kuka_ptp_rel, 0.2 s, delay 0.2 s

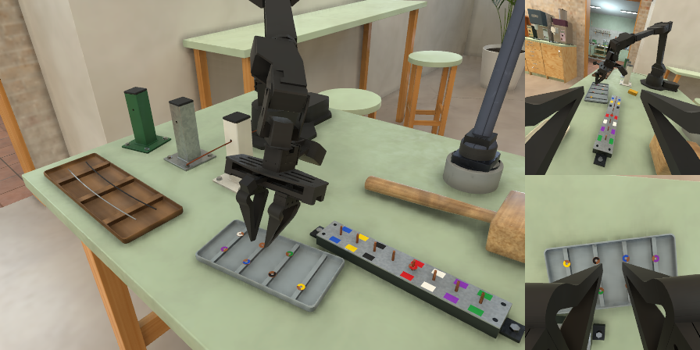R joints 45 26 87 165 -54 45, 449 -143 61, 31 1 -95, 12 -99 2, 23. L joints 16 -5 141 106 69 49, 327 202 204, 17 -98 -7, -98 -17 11, 66. Camera 758 180 419, -61 -62 -50, -69 72 -5

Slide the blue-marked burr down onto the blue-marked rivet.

R: PTP_REL {A1 -0.36, A2 0.60, A3 0.96, A4 0.00, A5 1.61, A6 -0.06}
